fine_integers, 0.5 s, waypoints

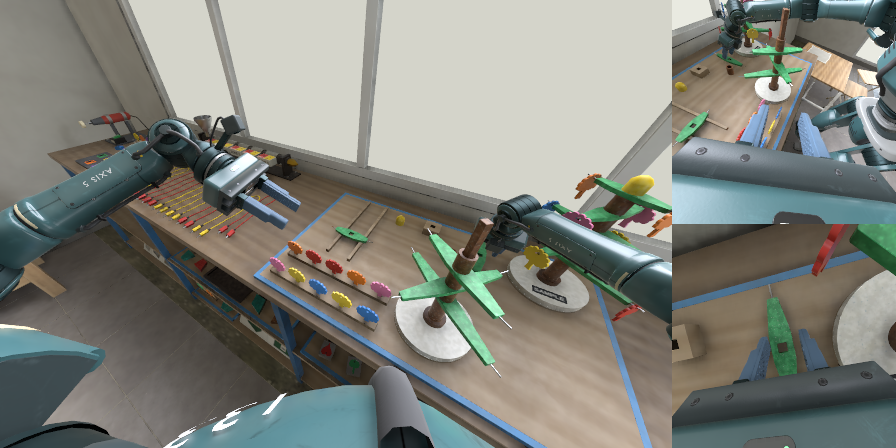R 660 -321 44, 38 -14 -92, -35 -94 0, 41. L 403 168 291, -7 -87 -48, -100 9 -1, 42. Base. Camera 113 18 527, 75 16 -64, 21 -98 0
66003,-32079,4376,29554,-5313,6200,4113,40279,16781,29116,14873,-16277,8853,4213,0,0,0

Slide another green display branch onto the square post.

66573,-31496,2743,29634,-5362,6181,4113,40278,16753,29147,14873,-16277,8853,4213,0,-7,-2
